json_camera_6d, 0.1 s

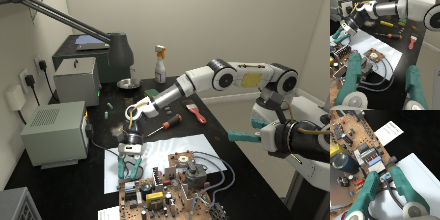R -115 197 681, -10 93 -36, -99 -5 13, 18. L 191 47 528, -54 -6 84, 81 -31 50, 72. Camera 543, -2 -87 -49
{"right": {"position": [-0.115, 0.197, 0.681], "rotation": [-0.104, -0.372, -0.923, -0.990, -0.050, 0.131], "gripper": 0.018}, "left": {"position": [0.191, 0.047, 0.528], "rotation": [-0.229, -0.950, -0.211, 0.813, -0.306, 0.495], "gripper": 0.072}}

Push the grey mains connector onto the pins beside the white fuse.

{"right": {"position": [-0.115, 0.199, 0.682], "rotation": [-0.105, -0.371, -0.923, -0.990, -0.049, 0.132], "gripper": 0.000}, "left": {"position": [0.191, 0.047, 0.528], "rotation": [-0.228, -0.951, -0.210, 0.813, -0.305, 0.496], "gripper": 0.072}}
